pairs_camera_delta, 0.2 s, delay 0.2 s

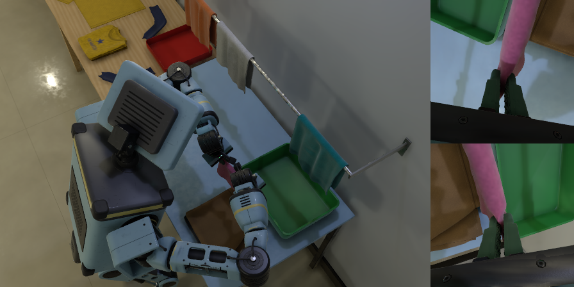R 152 197 1640, 28 35 89, 75 -66 2, 7. L 36 68 1730, 27 36 89, -76 65 -3, 8. Base. Camera 1730, -1 -55 -84

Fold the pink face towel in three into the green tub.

R: position x=-3 y=+0 z=-2 rotation rx=+0.5 ry=+0.1 rz=-0.1 grip=-1 | L: position x=-3 y=+0 z=-2 rotation rx=+0.1 ry=+0.1 rz=+0.0 grip=-2 | base forward=+55 left=-18 turn_left=-5.8
